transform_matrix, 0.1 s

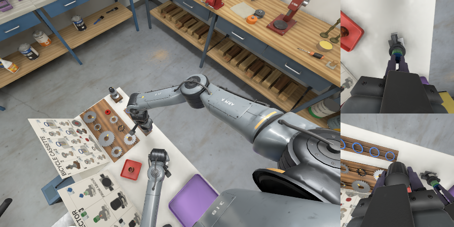R 515 -118 955, 0 0 -100, -90 -44 0, 56. L 303 -56 905, 0 0 -100, -38 -92 0, 12. Base. Camera 204 -40 1807, 30 -27 -92, -68 -74 0
right matrix: 0.437 -0.900 0.002 0.515 -0.900 -0.437 0.001 -0.118 0.000 -0.002 -1.000 0.955; gripper: 0.056
left matrix: 0.924 -0.382 -0.004 0.303 -0.382 -0.924 0.002 -0.056 -0.004 -0.001 -1.000 0.905; gripper: 0.012
base: 0.000 0.000 0.000

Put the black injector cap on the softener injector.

right gripper: 0.044
left matrix: 0.924 -0.382 -0.001 0.303 -0.382 -0.924 0.002 -0.056 -0.002 -0.002 -1.000 0.901; gripper: 0.000
